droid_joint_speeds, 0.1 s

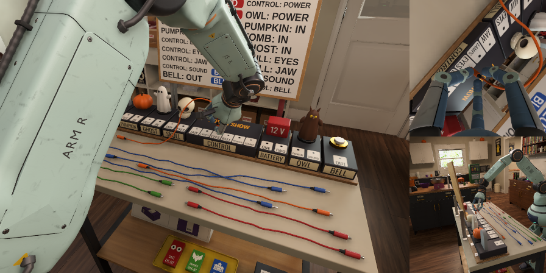R joints 14 26 96 54 39 -75, 586 -27 95, 43 39 -82, 81 25 54, 19, tips 0 -17 147, 15 8 147, -15 9 147. Torso joints 200. Base. Camera -41 -224 491, 77 30 -56, 36 -93 0

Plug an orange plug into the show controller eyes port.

[-0.21, 0.09, -0.48, -1.24, 0.30, 1.36, 0.87, 0.000, 0.000, 0.000, 0.000, 0.000, 0.000, 0.000, 0.000, 0.000, 0.000, 0.000, 0.000, 0.00]
